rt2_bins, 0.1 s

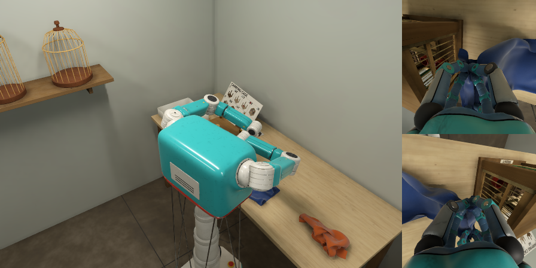R 346 133 164, 8 40 -91, 75 58 32, 3, tips 0 -3 123, 6 0 123, 0 13 121, -13 0 123. L 463 134 158, 6 33 -94, 64 -74 -22, 4, tips 0 8 122, 9 0 121, 0 -10 123, -10 0 123. Base. Camera -723 -763 1353, 55 59 -59, 72 -69 -2

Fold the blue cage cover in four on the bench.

0 129 131 123 134 128 126 255 128 128 128 128 128 128 128 128 128 128 128 128 129 131 122 133 128 126 255 128 128 128 128 128 128 128 128 128 128 128 128 128 128 128
